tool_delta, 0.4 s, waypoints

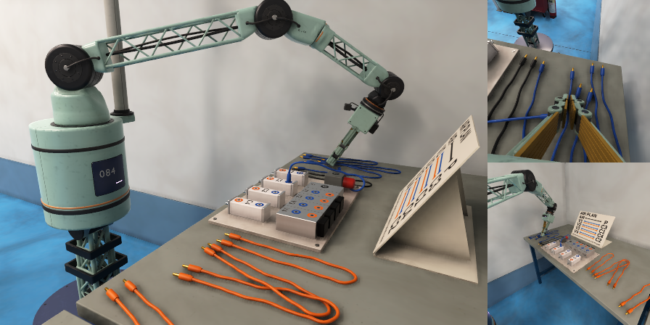R 355 378 1317, -46 86 21, 41 0 91, 5. Base. Camera 1208, 0 29 96, 100 0 0

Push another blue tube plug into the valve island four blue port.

R500500500500499500515 B500500500
